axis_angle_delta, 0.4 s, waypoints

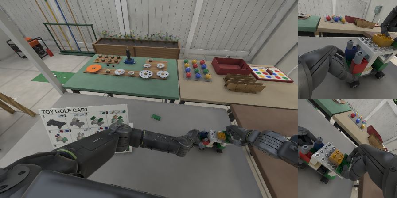R 420 -359 886, 0 0 -100, 100 2 0, 7, tips 14 25 90, 15 51 92, 6 36 57, -8 34 51, -18 34 46. L 419 -251 805, 1 -76 -64, -100 -2 0, 41, tips 13 -3 105, 13 -74 106, 6 -38 53, -9 -35 47, -18 -35 43. Base. Head 10 48. Camera 130 11 1432, 66 12 -75, 17 -98 0

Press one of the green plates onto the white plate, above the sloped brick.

right position: -0.2 0.0 -0.3; rotation: -0.99 -0.04 -0.09 0.1; gripper: 0.4; thumb: 0.0 0.1 0.0; index: 0.0 -0.2 -0.1; middle: 0.0 0.0 0.1; ring: 0.0 0.0 0.1; little: 0.0 0.0 0.0
left position: 0.0 0.0 0.0; gripper: 2.5; thumb: 0.0 -1.3 0.0; index: 0.1 1.2 0.0; middle: 0.0 0.1 0.1; ring: 0.0 0.0 0.0; little: 0.0 0.0 0.0
base: 0.0 0.0 0.0
